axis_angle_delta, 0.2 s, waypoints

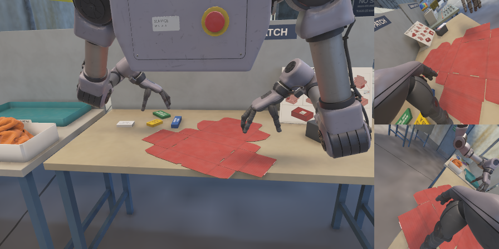R 330 -164 151, 0 0 -100, -10 99 0, 96, tips 15 -12 123, 26 105 124, 5 106 125, -16 106 122, -40 102 103. L 538 301 150, 0 0 -100, -44 90 0, 96, tips 15 12 123, 26 -105 124, 5 -106 125, -16 -106 122, -40 -102 103. Base. Camera -573 -111 520, 90 22 -37, 22 -98 -4

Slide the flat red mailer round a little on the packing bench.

right position: 0.0 0.0 -2.1; thumb: 0.0 0.0 0.0; index: 0.0 0.0 0.0; ring: 0.0 0.0 0.0
left position: 0.0 0.0 -2.0; thumb: 0.0 0.0 0.0; index: 0.0 0.0 0.0; middle: 0.0 0.0 0.0
base: 0.0 0.0 0.0
